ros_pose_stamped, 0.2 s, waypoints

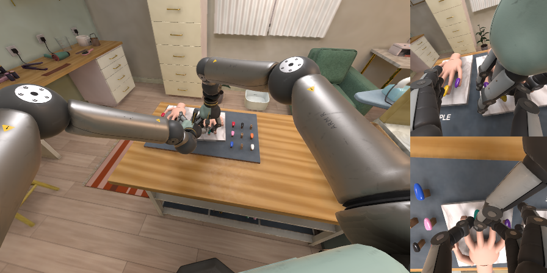R 684 -144 891, 1 3 -100, 27 96 3, 10, tips 0 -16 144, 23 78 145, 0 12 146, -23 78 145. L 707 -75 924, 88 -23 -40, -37 -88 -30, 126, tips 0 76 145, 23 -74 147, 0 -74 147, -23 -74 147. Camera 136 -17 1414, 69 -14 -71, -19 -98 0
right_pose: {position: {x: 0.6840, y: -0.1445, z: 0.8914}, orientation: {x: 0.135, y: 0.991, z: 0.013, w: 0.002}}
right_gripper: {position: 0.0103}
right_thumb: {thumb_x: 0.0000, thumb_y: -0.0156, thumb_z: 0.1444}
right_index: {index_x: 0.0230, index_y: 0.0778, index_z: 0.1448}
right_middle: {middle_x: 0.0000, middle_y: 0.0124, middle_z: 0.1458}
right_ring: {ring_x: -0.0230, ring_y: 0.0776, ring_z: 0.1451}
left_pose: {position: {x: 0.7068, y: -0.0751, z: 0.9235}, orientation: {x: -0.802, y: 0.244, z: -0.546, w: 0.019}}
left_gripper: {position: 0.1261}
left_thumb: {thumb_x: 0.0000, thumb_y: 0.0756, thumb_z: 0.1450}
left_index: {index_x: 0.0230, index_y: -0.0740, index_z: 0.1466}
left_middle: {middle_x: 0.0000, middle_y: -0.0740, middle_z: 0.1466}
left_ring: {ring_x: -0.0230, ring_y: -0.0740, ring_z: 0.1466}

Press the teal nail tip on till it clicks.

right_pose: {position: {x: 0.6839, y: -0.1443, z: 0.8899}, orientation: {x: 0.135, y: 0.991, z: 0.013, w: 0.002}}
right_gripper: {position: 0.0000}
right_thumb: {thumb_x: 0.0000, thumb_y: -0.0098, thumb_z: 0.1423}
right_index: {index_x: 0.0230, index_y: 0.0779, index_z: 0.1447}
right_middle: {middle_x: 0.0000, middle_y: 0.0044, middle_z: 0.1428}
right_ring: {ring_x: -0.0230, ring_y: 0.0777, ring_z: 0.1450}
left_pose: {position: {x: 0.7067, y: -0.0747, z: 0.9143}, orientation: {x: -0.801, y: 0.244, z: -0.546, w: 0.019}}
left_thumb: {thumb_x: 0.0000, thumb_y: 0.0755, thumb_z: 0.1451}
